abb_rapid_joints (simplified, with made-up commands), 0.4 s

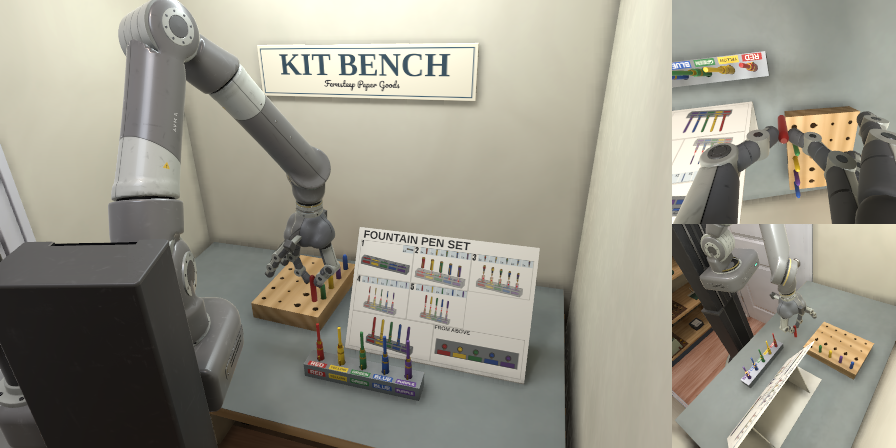R joints -6 30 -38 125 27 43 -136, 452 -183 193, 4 6 -100, 43 90 7, 9, tips 0 -18 175, 30 102 173, 0 14 178, -30 101 174. Torso joints 884. Base. Camera -603 -365 875, 89 10 -45, 8 -100 -6
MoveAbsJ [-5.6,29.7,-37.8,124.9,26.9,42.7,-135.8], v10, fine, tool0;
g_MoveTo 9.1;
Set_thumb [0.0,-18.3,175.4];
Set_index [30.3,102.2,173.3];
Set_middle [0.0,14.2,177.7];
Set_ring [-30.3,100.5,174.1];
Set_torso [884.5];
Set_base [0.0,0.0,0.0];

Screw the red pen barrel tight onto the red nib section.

MoveAbsJ [0.3,17.5,-38.7,134.4,12.9,42.7,-159.9], v300, fine, tool0;
g_MoveTo 0.0;
Set_thumb [0.0,-8.7,172.4];
Set_index [30.3,99.6,174.8];
Set_middle [0.0,0.7,171.9];
Set_ring [-30.3,96.8,175.9];
